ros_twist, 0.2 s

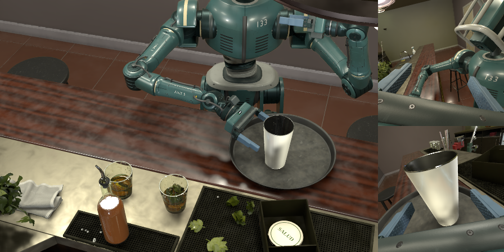R 559 68 109, 51 82 -26, 85 -53 -1, 110. L 330 131 392, -34 -94 -7, -83 34 -44, 110. Camera 1754 -30 1260, -73 -9 -68, -8 100 -4

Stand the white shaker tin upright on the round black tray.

right_twist: {linear: {x: -0.071, y: -0.103, z: 0.079}, angular: {x: 0.00, y: 0.00, z: 0.00}}
right_gripper: {position: 0.110}
left_twist: {linear: {x: 0.000, y: 0.000, z: 0.000}, angular: {x: 0.00, y: 0.00, z: 0.00}}
left_gripper: {position: 0.110}
